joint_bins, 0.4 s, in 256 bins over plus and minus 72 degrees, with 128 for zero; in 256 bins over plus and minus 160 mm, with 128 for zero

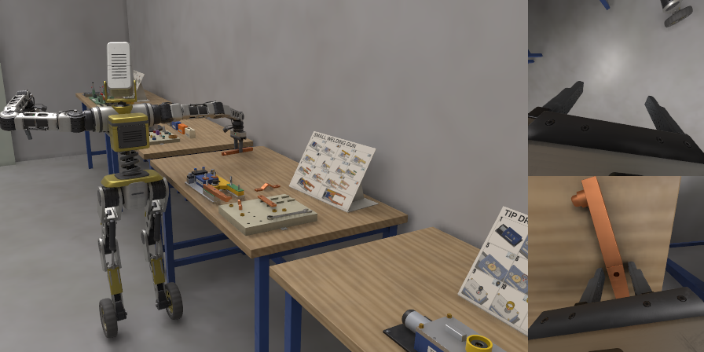R joints 66 90 -93 46 -71 71 -145, 241 -736 868, 0 0 -100, 99 12 0, 43. L joints 101 78 -86 100 -80 90 -105, 434 382 1059, 19 -17 -97, -76 60 -26, 110. Torso joints 417. Base. Camera -2521 579 1664, 84 -45 -30, -48 -88 0

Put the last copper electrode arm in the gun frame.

128 128 128 128 129 128 128 6 128 128 128 128 128 128 128 255 128 128 128 128
